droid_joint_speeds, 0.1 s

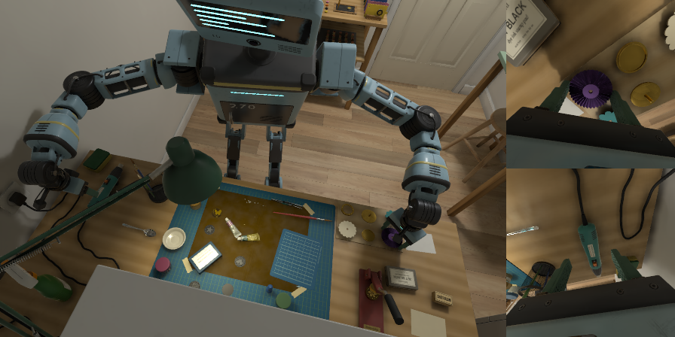R joints 100 74 -79 77 -90 100 13, 428 -575 882, -27 5 -96, -19 -98 1, 74. L joints 75 71 -61 85 -102 78 -45, 474 524 786, 0 0 -100, -84 -55 0, 75. Torso joints 408. Base. Camera 880 13 1760, -56 -1 -83, -6 100 3

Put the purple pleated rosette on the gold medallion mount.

[0.00, 0.00, 0.00, 0.00, 0.00, 0.00, 0.00, 0.33, 0.01, 0.02, 0.01, 0.03, 0.01, 0.03, 0.01, 0.34, 0.000, 0.000, 0.000, 0.00]
